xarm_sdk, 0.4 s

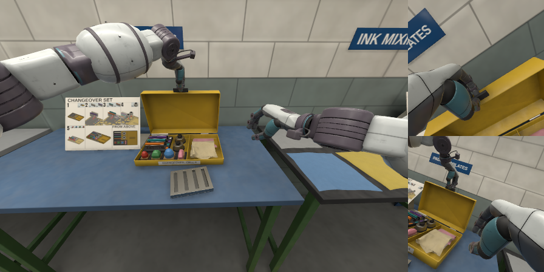R 731 -191 1064, 51 34 -79, 81 12 58, 25, tips 21 35 153, 30 81 154, 6 81 155. L 1013 126 1169, 23 1 -97, -97 -3 -23, 7, tips 24 -55 147, 30 -79 152, 6 -84 152. Base. Camera 258 0 1301, 88 0 -48, 0 -100 0
right.set_servo_cartesian([730.9, -191.4, 1063.6, 143.9, -12.0, 107.4])
right.set_gripper_position(179)
right.move_thumb(21.4, 35.2, 153.4)
right.move_index(29.8, 80.8, 154.3)
right.move_middle(5.9, 80.6, 154.5)
left.set_servo_cartesian([1013.1, 125.6, 1168.8, -166.5, 0.3, -88.4])
left.set_gripper_position(50)
left.move_thumb(23.7, -54.5, 146.6)
left.move_index(29.9, -79.4, 151.5)
left.move_middle(5.6, -84.4, 151.9)
base.move(0.0, 0.0, 0.0)

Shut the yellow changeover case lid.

right.set_servo_cartesian([730.7, -191.4, 1063.9, 143.9, -11.9, 107.4])
right.set_gripper_position(180)
right.move_thumb(21.5, 34.7, 153.7)
right.move_index(29.6, 81.4, 155.0)
right.move_middle(5.8, 80.8, 154.6)
left.set_servo_cartesian([1004.8, 124.6, 1170.3, -167.3, 0.3, -88.4])
left.set_gripper_position(3)
left.move_thumb(23.6, -63.0, 145.2)
left.move_index(29.1, -70.0, 150.0)
left.move_middle(5.7, -77.7, 151.8)
base.move(0.1, 0.0, 0.0)
